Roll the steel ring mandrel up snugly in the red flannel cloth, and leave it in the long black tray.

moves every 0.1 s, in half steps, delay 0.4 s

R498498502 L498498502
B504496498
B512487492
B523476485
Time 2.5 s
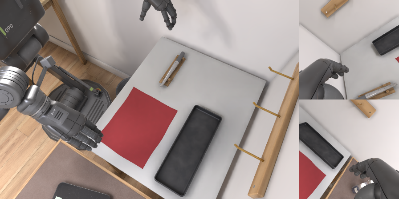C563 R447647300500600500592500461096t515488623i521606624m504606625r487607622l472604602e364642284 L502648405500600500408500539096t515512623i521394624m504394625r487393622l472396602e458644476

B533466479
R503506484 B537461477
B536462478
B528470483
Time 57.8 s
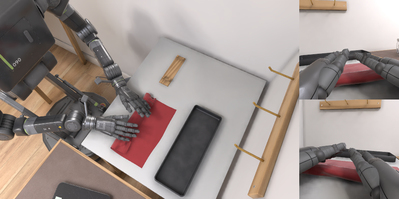C563 R467730338569564533570450449029t556604574i527643597m504653602r482645597l460625580e339714326 L470727343503565424422549539030t555396574i527356597m504346602r483355598l459377582e411709456

R500434478492498515500l500499502 L518438509518502499500l501501504
R498420466486496525500l501500500 L529428516530502499500
R498418460483496531500 L533426519536504500500l501502503
R498420460481496533500 L536432523536504500500l500501501
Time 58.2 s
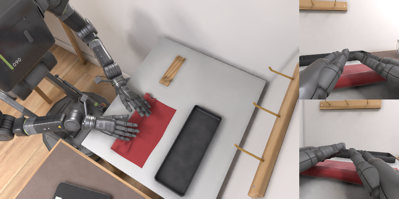C563 R467728338569565532570451449029t556604574i527643597m504653602r482645597l460624584e339714325 L470726343503565424422549539030t555396574i527356597m504346602r483355598l459376580e411709456

R497434466485496531500e570470430 L532442521532504499500
R496456478489496522500e551476453 L521462515524502498500
R498478488e524486476 L507480507
hold
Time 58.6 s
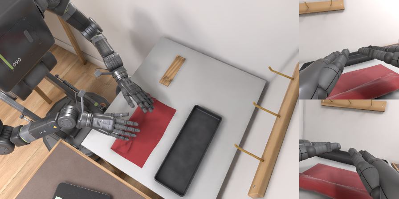C563 R466715332558576528578458454029t556604574i527643597m504653602r482645597l460622585e346711309 L474713346502577436423542548030t555396574i527356597m504346602r483355598l460377584e420707456

hold
hold
Lr499498497
Lt511507505i499505506m501503503r500500499
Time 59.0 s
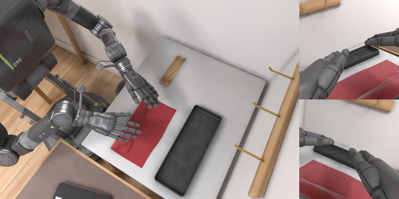C563 R465705327545586523585467459029t556604574i527643597m504653602r482645597l460622585e357707299 L479705350502586449424534555030t555396574i527356597m504346602r483355598l460377585e432702455

Lt523532520i499514514m501511510r500522517l501507507
Lt514562538i498529523m502526518r504574521l506542520
Lt480585545i498530520m502537519r507599487l516576501
Lt442586530i498520512m501535513r507577450l517572469
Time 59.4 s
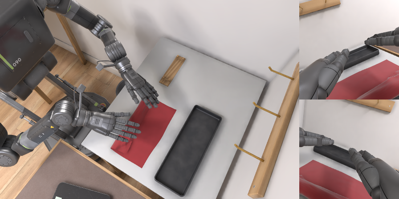C563 R465705327545586523585467459029t556604574i527643597m504653602r482645597l460622585e357707299 L479705350502586449424534556030t555396574i527356597m504346602r482354597l460377585e431702455

Li499512505l505541459
Lt471529499r501504476l506509472
Lt488510497m500502500l504500493
Lt494504499r500500498l502499496
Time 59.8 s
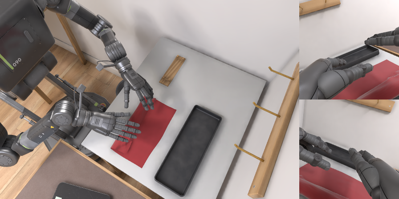C563 R465705327545586523585467459029t556604574i527643597m504653602r482645597l460622585e357707299 L479705350502586449424534556061t572453612i525382619m506372620r486428616l472421603e431702455

Rt504497502i500498503m500499501 Lr500500499
Rt519479513i499490511m501492507r501489510l500498503 Ll501500498
Rt520450532i499481518m501481516r503447523l503475517
Rt497423544i498473521m502466520r506407501l512434512
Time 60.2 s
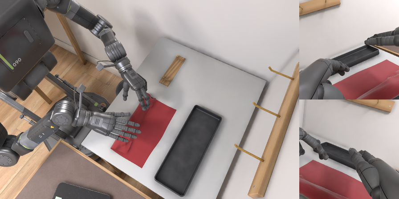C563 R465705327545586523585467459029t556604574i527643597m504653602r482645597l460622585e357707299 L479705350502586449424534555096t520511624i524394624m506393626r490460567l478462562e431702455

Rt453410538i498474516m501465515r507413461l517422481
Rt446432520m501476508r505451447l513446458
Rt457460503i499491504m500487502l508482463
Rt481483497l504499484
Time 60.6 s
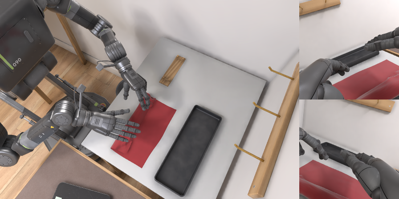C563 R465705327545586523585467459039t573585587i526634607m505645610r483627611l461616592e357707299 L479705350502586449424534555096t515512623i524394624m506393625r490460566l479461560e431702455

Rt491497499i500499500m500496500 Lt500498501i500501501m500501500
R499500496497500505500t496507500i500493501m500493500 L502500500504502501500t500492501i500511501m500506500
R499500492493500509500t498511501i500488501m500488500 L506500501512502500500t500487501i500516501m500512500
R500500488490498516500t499512500i500487500m500488500 L511500504520502499500t500488500m500512500
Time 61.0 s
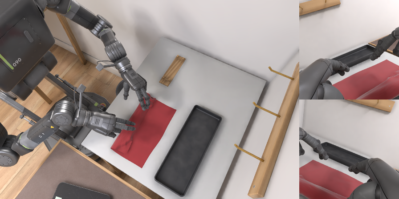C563 R465705327545586523585467459096t524495625i523605625m506609625r490540569l478539564e357707299 L479705350502586449424534555096t515512623i524394624m506393625r490460566l479461560e431702455

R500502486487496520500t499504500i500496500m500489500 L511502506524502500500t500495500i500504500m500511500
R499502484486496525500t500503500i500496500m500495500 L513502508528504499500t500496500i500502500m500505500
R499504484486496525500t500503500m500499500l500500499 L513502506528504499500t500496500i500502500m500501500
R500502486486496525500t500511500i500494500m500498500r500501498l500501498 L513502506530504499500t500491500i500504500m500501500r500500499l500499499
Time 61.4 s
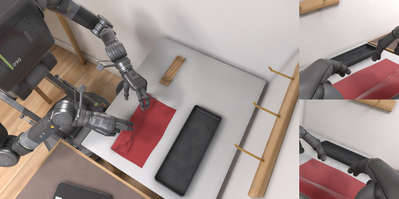C563 R465706326542589520586469460083t516499625i523595626m506598625r490540566l479539560e359706298 L480706350501589454425531558082t515502624i524408625m506402625r490460566l479461560e435701454

R500504486486496525500t500501500i501500500r500500499l500500499 L511504506528504499500t500499500i500500501r500499500l500499500
R499502484486498525500t500508500i500496500m500494500r500500498l500500499 L513502508528504499500i500499500r500500501
R499504484486498525500t500496500i500502500m501500500r500500501l500500501 L513504506528504497500m500501500r500500501
R500502486485498523500m500501500 L511502506526502498500
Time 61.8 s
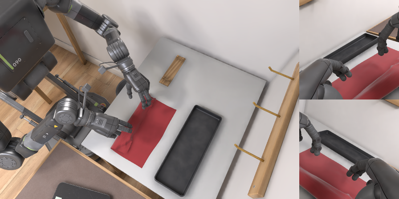C563 R464707323528595514591478464072t515503625i523590626m506591625r490540566l479539560e365703295 L482707352501595469426522564072t515497624i524411625m506409625r490460566l479461560e441698451

R498502488489496520500 L507502505522502498500
R499500494494498513500 L505500503514502500500
R497500496
R498498500498500500500 L498498500502500500500
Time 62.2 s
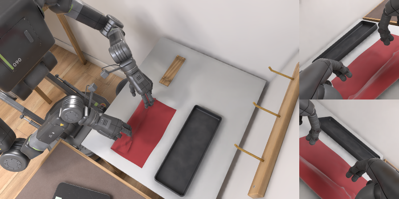C563 R464708320512599505594490467062t515510625i524587626m506587625r490540565l478539559e373699294 L485708354501599488428509568070t515495624i524411625m506410625r490460566l479460560e448695446

Rt500499500
hold
hold
hold
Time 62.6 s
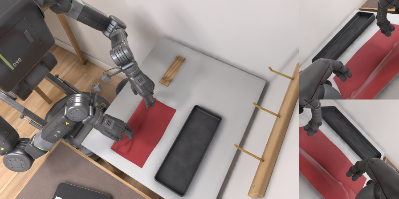C563 R464709318502600499595498469069t515505625i524589626m506589625r490540566l478539560e378697293 L486709356501600499429502570070t515495624i524411625m506410625r490460566l479460560e451693443

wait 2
R505522495 L502522498
R513546490 L504546497
R513558490 L504558497
R507548495502500500500 L502548498
R498538500 L498538500
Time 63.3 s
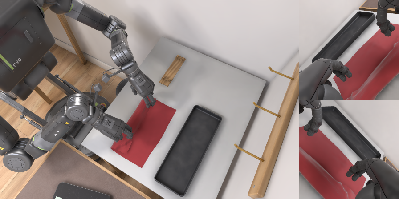C563 R464709318502600499595498469070t515504625i524589626m506589625r490540566l478539560e377697293 L486709356501600499428502570070t515495624i524411625m506410625r490460566l479460560e451693443

R492528503 L494528503
R487516508 L489516506
R485506510 L487504506
R482498511 L487498508
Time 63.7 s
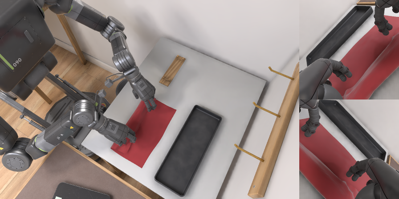C563 R466718317502600499595498469070t515504625i524589626m506589625r490540566l478539560e375699294 L487718355501600499428501570070t515495624i524411625m506411625r490460566l479460560e448695444

R480498511 L485498508
R479498509e491502495 L485498508
R481498509 L485498508
R481498509 L487496508
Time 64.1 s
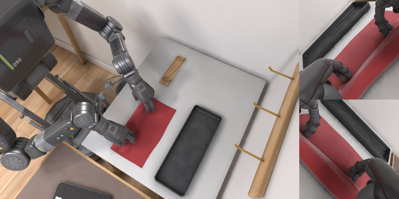C563 R464722318502600500595498469070t515504625i524589626m506589625r490540566l478539560e372700295 L486722356501600499428502570070t515495624i524411625m506411625r490460566l479460560e446696446

R482498511 L487498506
R484498511i500499500 L487498506
R485498508 L487498506
R489498506
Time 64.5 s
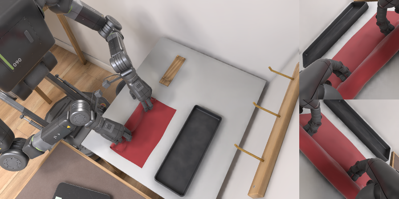C563 R461722320502600500595498469070t515504625i524590626m506589625r490540566l478539560e370701294 L483722357501600499428502570070t515495624i524411625m506411625r490460566l479460560e444697448

L496498501
L498498500
Li500502501
Ri500498500
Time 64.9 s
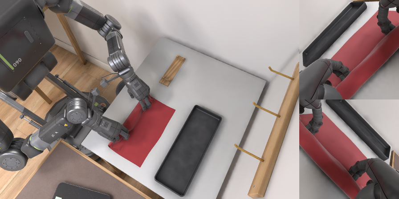C563 R458722322502600500595498469070t515504625i524590625m506589625r490540566l478539560e368702295 L481722359501600499428502570070t515495624i524410625m506411625r490460566l479460560e443697449

R502496498 L502496498
R507492495 L505492495i500502500
R511482492 L511482492
R513468492i500501500 L515468492i500500499
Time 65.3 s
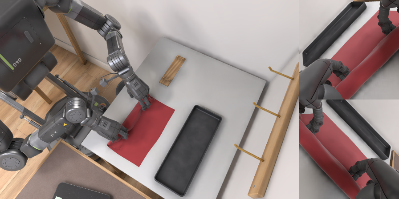C563 R457722322502600500595498469070t515504625i524590625m506589625r490540566l478539560e368702295 L481722359501600499428502570070t515495624i524410625m506411625r490460566l479460560e443697450

R516456489497500496500 L516456489497500496500
R524448486496500488500 L520446487492500491500i500499500
R526448484495500485500 L520448487488500488500i500499500
R526452484493500481500 L520450487485500484500
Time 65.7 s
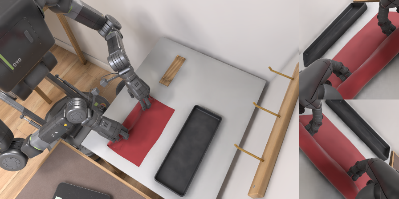C563 R458721322502600500595498469069t515504625i523588625m506589625r490540566l478539560e369702295 L482721358501600499428502570069t515495624i524412626m506411625r490460566l479460560e444697449

R518466487493500483500 L515466492490500487500
R509482492 L508482497495500493500
L502494500
hold
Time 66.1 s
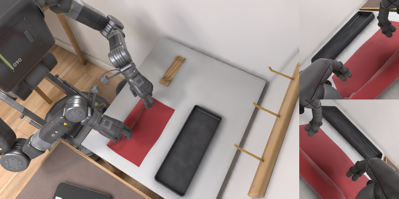C563 R463712319508600498595492469070t515504625i524589625m506589625r490540566l478539560e373699293 L486712356506600494429508570070t515495624i524411625m506411625r490460566l479460560e448695446

hold
Lt504498501i500497500m500499500
Lt529483500i501484497m500490501r500501505l500501501
Lt551457488i502465487m500468497r498493531l500502513
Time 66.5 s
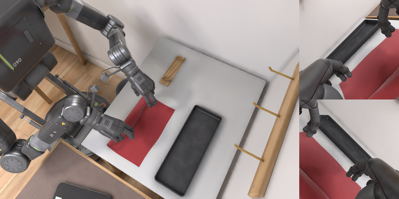C563 R466708317515599495594484470070t515504625i524589625m506589625r490540566l478539560e374699292 L488708354512599489429516569070t515495624i524411625m506411625r490460566l479460560e448695447

Lt551434469i502456477m499455490r494453553l493480539
Lt520424455i502465478m498455481r490408534l482436537
Lt491440460i501482485m498468480r491407500l479422513
Lt480466478i501492492m499485488r500441477l486441489
Lt488488493m500493493r502479483l497477487
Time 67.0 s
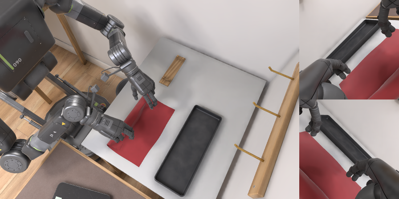C563 R466708317515599495594484470070t515504625i524589625m506589625r490540566l478539560e374699292 L488708354511599489429516569069t545479624i525394622m506397626r491461576l479462563e448695447

Lt493496499m500497497r502493493l501492492
Rt505502500i500503500m500501500 Ll501494494
Rt532520499i501515497m500511501r500499505l501500501 Lt497498499
Rt553546486i502534488m500532498r498509534l500500516 Lt499499499
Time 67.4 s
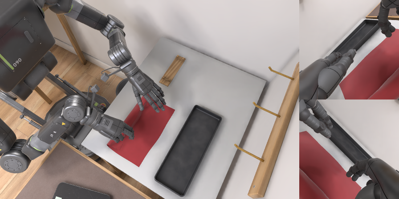C563 R466708317515599495594484470070t515504625i524589625m506589625r490540566l478539560e373699292 L488708354511599489429516569032t563401576i527359599m504350605r480362605l459387594e448695447

Rt550568468i503544478m499552485r494551554l492522540 Lt501500499
Rt517575455i502533480m498544482r493595531l482564536
Rt487558462i501517487m498526484r493588501l481578510 Lt501500500
Ri500507493m499510491r499550482l487556489 Lt499500500
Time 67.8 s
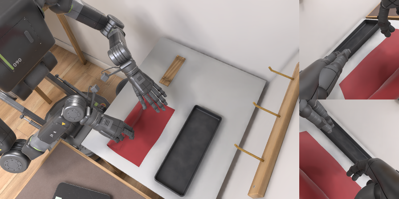C563 R466708317515599495594484470069t525509625i524594625m506592626r490540567l478539560e373699292 L488708354511599489429516569030t556397575i527356597m504346602r482355598l460377585e448695447

Rt487511493i500506494m500507493l498523487
Rt494503499m500505495r501509492l501508493 Lt500500501
R497500507503500495500r500507493l500506494 L491500497494500501500t499499500
R492506515510500488500t499501500m500502498 L481506495484500503500t499499500
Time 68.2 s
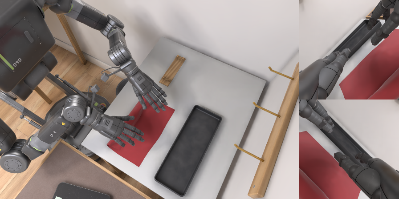C563 R466708317515599495594484470035t570591582i527638603m505645610r482624614l463596603e374699292 L488708354511599489429516569030t557397574i527356597m504347602r482355598l460377585e448695447

R488514526517502479500m500501499 L471514495474498504500t501500500
R485520535522502472500t500501499 L462518492464498506500t499500500
R486522541523504468500e429530522 L456520491460498504500e434526543
R487524543525504466500t501500499 L454522489459498507500t497499500
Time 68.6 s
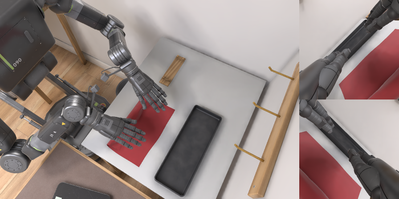C563 R466708317516599495594483470030t555603576i527644597m504652603r483643600l460621587e373699293 L488708354511599488429516569030t556396575i527356597m504347602r482355598l460377585e447695447

R486524541525502468500 L456524491459496507500t500499500
R486526541525502468500 L456526489459496507500t499500500
R488526540527504467500t499500500 L456524489459498507500t502501500
R489528542527504467500 L455524487461498506500
